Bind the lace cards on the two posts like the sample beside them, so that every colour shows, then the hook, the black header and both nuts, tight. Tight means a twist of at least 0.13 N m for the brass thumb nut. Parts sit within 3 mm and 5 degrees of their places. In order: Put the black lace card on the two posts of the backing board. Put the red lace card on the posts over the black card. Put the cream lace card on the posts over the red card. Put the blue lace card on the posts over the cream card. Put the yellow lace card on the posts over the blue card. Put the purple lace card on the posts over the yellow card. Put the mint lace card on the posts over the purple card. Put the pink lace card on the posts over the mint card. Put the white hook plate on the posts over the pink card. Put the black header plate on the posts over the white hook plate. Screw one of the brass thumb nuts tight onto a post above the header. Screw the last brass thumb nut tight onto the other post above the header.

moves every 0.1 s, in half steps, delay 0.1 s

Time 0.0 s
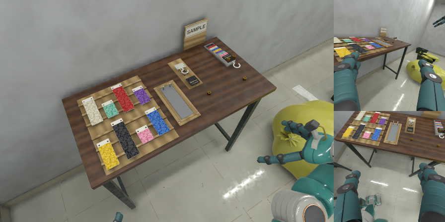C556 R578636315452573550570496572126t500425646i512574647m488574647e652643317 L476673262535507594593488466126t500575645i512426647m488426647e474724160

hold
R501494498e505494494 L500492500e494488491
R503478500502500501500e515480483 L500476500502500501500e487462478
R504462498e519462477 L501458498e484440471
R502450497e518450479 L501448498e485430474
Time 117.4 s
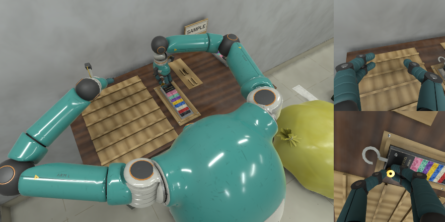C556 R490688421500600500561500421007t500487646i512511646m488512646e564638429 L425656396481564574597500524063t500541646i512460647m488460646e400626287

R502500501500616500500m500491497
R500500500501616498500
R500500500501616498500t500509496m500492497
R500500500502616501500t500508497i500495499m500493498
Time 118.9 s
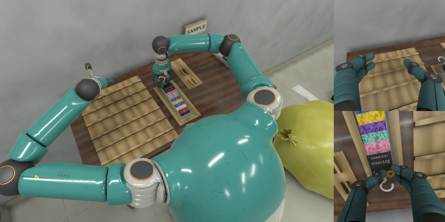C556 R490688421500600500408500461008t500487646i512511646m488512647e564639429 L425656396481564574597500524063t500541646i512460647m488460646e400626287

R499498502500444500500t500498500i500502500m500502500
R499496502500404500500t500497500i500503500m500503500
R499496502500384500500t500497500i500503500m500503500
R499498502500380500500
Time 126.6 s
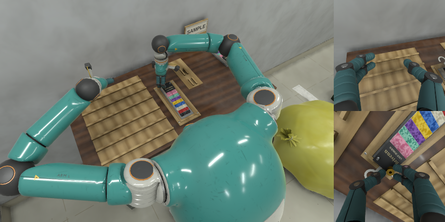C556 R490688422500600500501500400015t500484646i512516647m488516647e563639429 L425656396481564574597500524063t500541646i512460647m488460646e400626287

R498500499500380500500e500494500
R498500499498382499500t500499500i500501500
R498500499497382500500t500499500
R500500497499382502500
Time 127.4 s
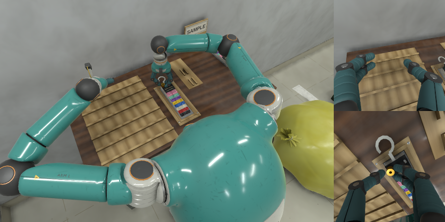C556 R489688421500600500598500522017t500482646i512517647m488517647e563639429 L425656396481564574597500524063t500541646i512460647m488460646e400626287

R501500498498382499500
R503500500500382500500
R503500500500380500500
R503500500498380499500
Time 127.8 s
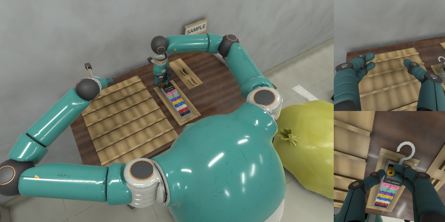C556 R490688421500600500544500590017t500482646i512517647m488517647e563639429 L425656396481564574597500524063t500541646i512460647m488460646e400626287

R503500500498382499500
R503500500499382502500
R502500501499382502500e504494501
R502502501500382500500
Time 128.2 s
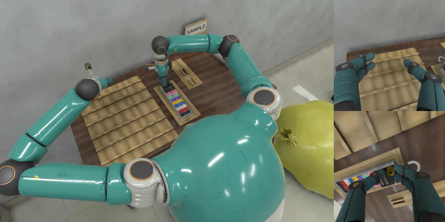C556 R490688420500600500459500591017t500482646i512517647m488517647e564639429 L425656396481564574597500524063t500541646i512460647m488460646e400626287

R502502501500382500500
R502504501498380499500
R500502503498390499500
R499502502500430500500
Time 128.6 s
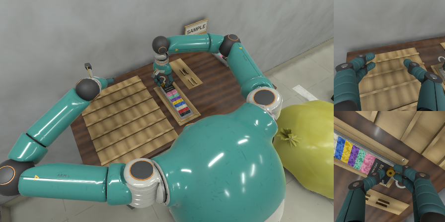C556 R491688421500600500403500526017t500482646i512517647m488517647e564639429 L425656396481564574597500525063t500541646i512460647m488460646e400626287

hold
hold
hold
R503500500500506500500t500506500i500495500m500495500
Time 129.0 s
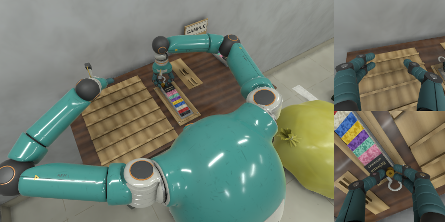C556 R491688421500600500400500506017t500482646i512517647m488517647e564639429 L425656396481564574597500524063t500541646i512460647m488460646e400626287

R503500500500512500500
R501500498500520500500i500495500m500495500
R500500497500532500500t500502499i500499499m500498499
R500500497500564500500t500505497i500497498m500496498
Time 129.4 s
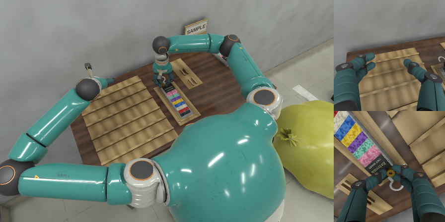C556 R491688421500600500402500517010t500486646i512513647m488514647e564639429 L425656396481564574597500524063t500541646i512460647m488460646e400626287

R500500497500596500500t500509495i500495497m500493496
R498500499500612500500i500494498m500493497
R498500499500616500500t500509496i500494498m500493497
R498498499502618501500t500508497m500493498
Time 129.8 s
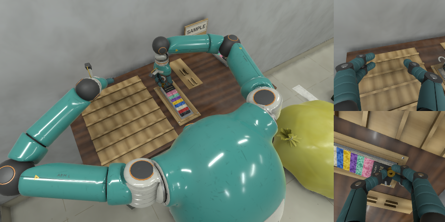C556 R491689420500600500437500578008t500488645i512513646m488513646e564640429 L425656396481564574597500524063t500541646i512460647m488460646e400626287

R498498499503618500500
R497498500500616500500
R497500500500616500500
R497500500500616500500
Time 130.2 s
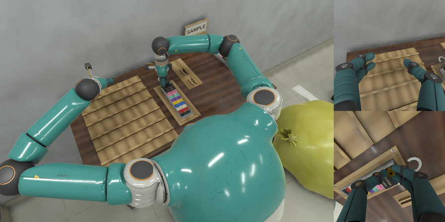C556 R490688420500600500519500598008t500488645i512513646m488513646e564640429 L425656396481564574597500524063t500541646i512460647m488460646e400626287

R497500500500616500500
R499498502500616500500
R499498502501618498500
R499500502501618498500e500492500
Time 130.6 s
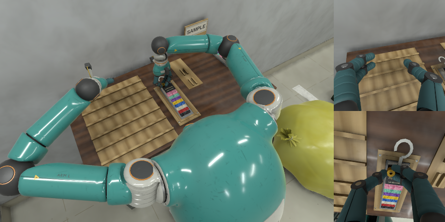C556 R490688421500600500587500549008t500488645i512513646m488513646e563640429 L425656396481564574597500524063t500541646i512460647m488460646e400626287

R500500500502616501500
R502500501502616501500
R503500502500616500500
R503500502500616500500
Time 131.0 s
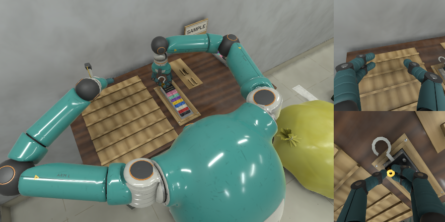C556 R489689421500600500593500464008t500487645i512512646m488512646e564639429 L425656396481564574597500524063t500541646i512460647m488460646e400626287

R502498501500618500500
R503498500500618500500
R504500501501616498500
R503500500501616498500
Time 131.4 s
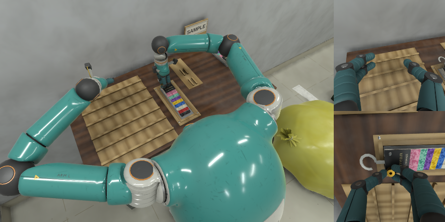C556 R490688422500600500533500405008t500487645i512512646m488512646e564639429 L425656396481564574597500524063t500541646i512460647m488460646e400626287

R503500500500616500500
R502500497500616500500
R504500498500618500500
R502500497500618500500
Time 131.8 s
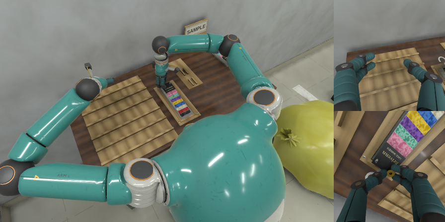C556 R491689421500600500449500414008t500487645i512512646m488512646e564639430 L425656396481564574597500524063t500541646i512460647m488460646e400626287

R501500498500608500500
R501498498500568500500
hold
R500500500500504500500
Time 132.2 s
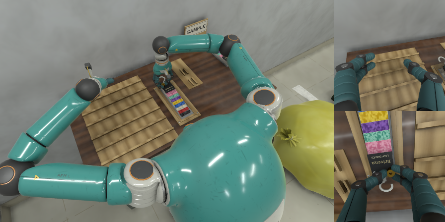C556 R491689421500600500408500461008t500487645i512512646m488512646e565639430 L425656396481564574597500524063t500541646i512460647m488460646e400626287

hold
Rt500507497i500496499m500495498
R500498500500494500500t500503499i500498499m500498499
R500498500500484500500t500499500i500501500m500501500
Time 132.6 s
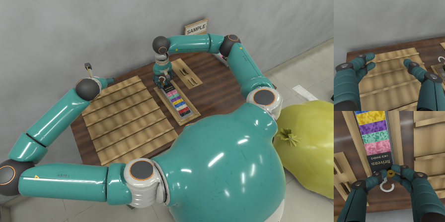C556 R491689421500600500408500460008t500487645i512513646m488513646e565639430 L425656396481564574597500524063t500541646i512460647m488460646e400626287

R500498500500448500500t500498500i500502500m500502500
R499496502500406500500t500497500i500503500m500503500
R499496502500386500500
R497498500500382500500t500498500i500501500
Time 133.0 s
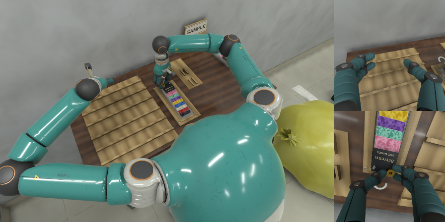C556 R491688421500600500447500415014t500484645i512515646m488516647e564639430 L425656396481564574597500524063t500541646i512460647m488460646e400626287

R497498500500382500500
R497498500500382500500t500499500
R497500500500380500500t500499500i500501500
R498500499500380500500t500499500m500501500
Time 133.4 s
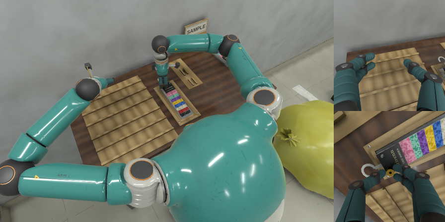C556 R490688422500600500532500405016t500483645i512516646m488516647e564639429 L425656396481564574597500524063t500541646i512460647m488460646e400626287

R498500499498382499500
R498500499498382499500
R500500497500382500500e500494500
R500500497499382502500
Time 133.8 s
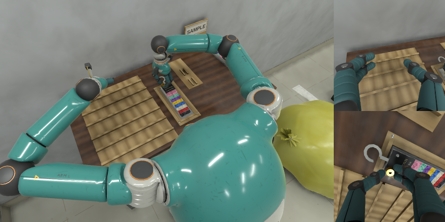C556 R490688421500600500594500465017t500482645i512517646m488517647e563639429 L425656396481564574597500524063t500541646i512460647m488460646e400626287

R500500497499382502500
R501502498500382500500
R501500498500380500500
R501500498498380499500
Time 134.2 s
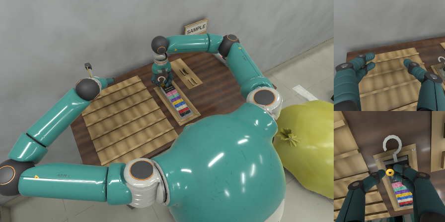C556 R490688421500600500586500551017t500482645i512517646m488517647e563639429 L425656396481564574597500524063t500541646i512460647m488460646e400626287

R501500498498382499500
R501500498500382500500
R503500500499382502500
R503500500500382500500
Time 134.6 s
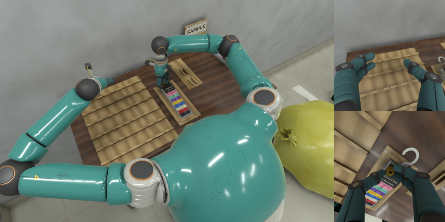C556 R490688420500600500515500599017t500482645i512517646m488517647e564640429 L425656396481564574597500524063t500541646i512460647m488460646e400626287

R503500500500382500500
R502500501498380499500
R503502502498380499500
R502502501500382500500
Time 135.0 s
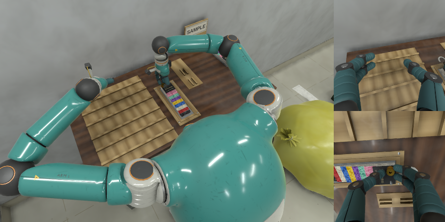C556 R491688420500600500432500574017t500482645i512517646m488517647e564640429 L425656396481564574597500524063t500541646i512460647m488460646e400626287

R500502503499382502500e504494501
R500502503497386500500
R502502501500426500500
R500502500500472500500
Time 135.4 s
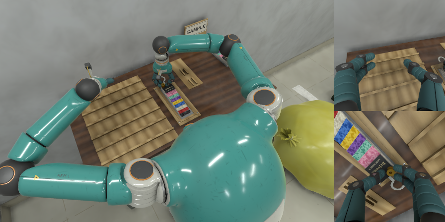C556 R491688421500600500400500508017t500482645i512517646m488517647e565639430 L425656396481564574597500524063t500541646i512460647m488460646e400626287

hold
hold
R500500497500506500500t500503500i500497500m500497500
R500500497500512500500t500505500i500496500m500495500
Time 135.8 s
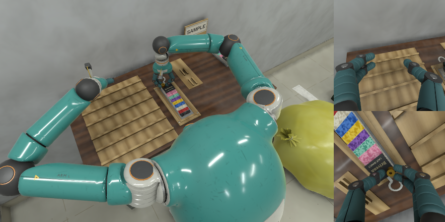C556 R491688421500600500400500507016t500483645i512516646m488517647e565639430 L425656396481564574597500524063t500541646i512460647m488460646e400626287

R498500499500520500500i500496500m500495500
R500500500500532500500t500502500i500499500m500498500
R501500498501564498500t500502499i500499500m500498499
R500500497501598498500t500505498i500497499m500496498
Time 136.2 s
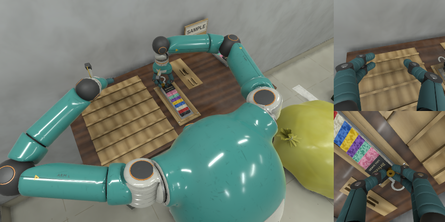C556 R491688421500600500406500535011t500486646i512513646m488515647e564639429 L425656396481564574597500524063t500541646i512460647m488460646e400626287

R498500499502612501500t500506497m500495497
R498500499502616501500i500497498m500494497
R498500499500618500500t500506497i500497498
R497500498500616500500t500506497i500496498m500493498
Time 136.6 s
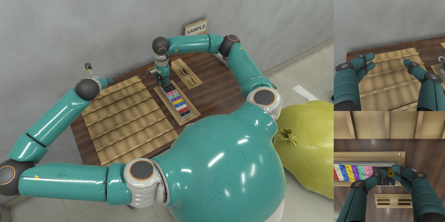C556 R490689420500600500466500594008t500488644i512512646m488514646e564640429 L425656396481564574597500524063t500541646i512460647m488460646e400626287

R498500499500616500500
R498500499500616500500t500505498m500494498
R498500499500616500500t500503499i500497499m500495498
R500500500501616498500t500504499m500494498
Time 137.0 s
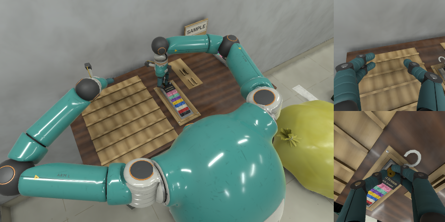C556 R490689420500600500549500587008t500488644i512513646m488514646e563640429 L425656396481564574597500524063t500541646i512460647m488460646e400626287

R500500500501618498500t500505498i500496499
R500500500500618500500t500507497i500495498m500494498
R500500500502616501500
R502500501500616500500
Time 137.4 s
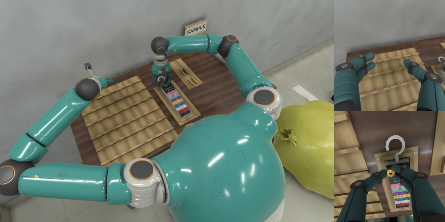C556 R489689421500600500598500518008t500487645i512512645m488513646e563640429 L425656396481564574597500524063t500541646i512460647m488460646e400626287

R502500501500616500500
R502500501501616498500
R503498500501616498500
R503500500500618500500
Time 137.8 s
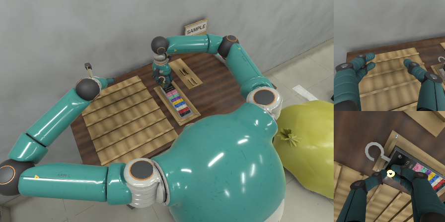C556 R490689421500600500577500436008t500487645i512512645m488513646e563640429 L425656396481564574597500524063t500541646i512460647m488460646e400626287

R503500500500616500500
R504498498500616500500
R504500498500616500500
R502500497500616500500
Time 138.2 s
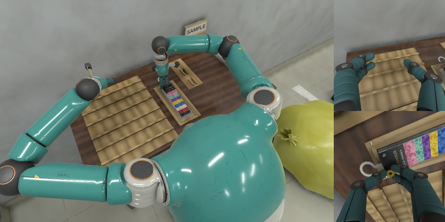C556 R490689422500600500501500400008t500487645i512511645m488512646e564640429 L425656396481564574597500524063t500541646i512460647m488460646e400626287

R502498497500616500500
R502500497500618500500e503492500
R502500497500618500500
R501498498501608498500
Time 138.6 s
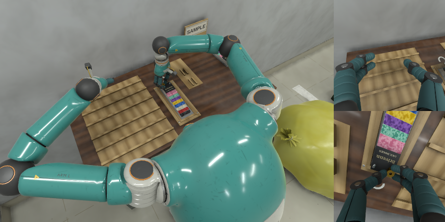C556 R491689421500600500424500436008t500487645i512511645m488513646e565639429 L425656396481564574597500524063t500541646i512460647m488460646e400626287

R501500498501568498500
Rt500506498i500498500m500496499
R500500500499504502500t500505498i500499500m500497499
hold
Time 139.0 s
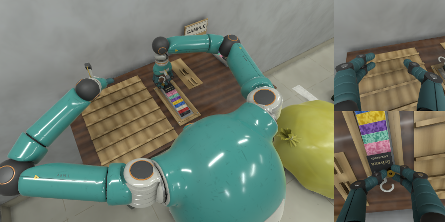C556 R491689421500600500408500461008t500487645i512512646m488513646e565640429 L425656396481564574597500524063t500541646i512460647m488460646e400626287

R500500500500500500500
Rt500503499m500497499
R498500499500494500500t500501500i500499500m500499500
R500500500500480500500t500499500i500501500m500501500
